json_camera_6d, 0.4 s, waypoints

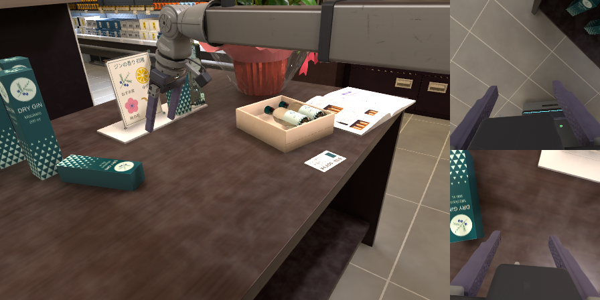R -154 -72 754, -27 74 61, 50 -43 75, 70. L -185 412 -109, 6 88 47, -10 -46 88, 80. Camera 397, -5 -88 -47
{"right": {"position": [-0.154, -0.072, 0.754], "rotation": [-0.823, -0.508, 0.254, 0.500, -0.435, 0.749], "gripper": 0.070}, "left": {"position": [-0.185, 0.412, -0.109], "rotation": [-0.993, 0.098, -0.065, -0.103, -0.464, 0.880], "gripper": 0.080}}

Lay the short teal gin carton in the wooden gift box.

{"right": {"position": [-0.314, -0.053, 0.694], "rotation": [-0.832, -0.555, -0.009, 0.303, -0.468, 0.830], "gripper": 0.070}, "left": {"position": [-0.185, 0.412, -0.109], "rotation": [-0.993, 0.097, -0.065, -0.103, -0.465, 0.879], "gripper": 0.080}}
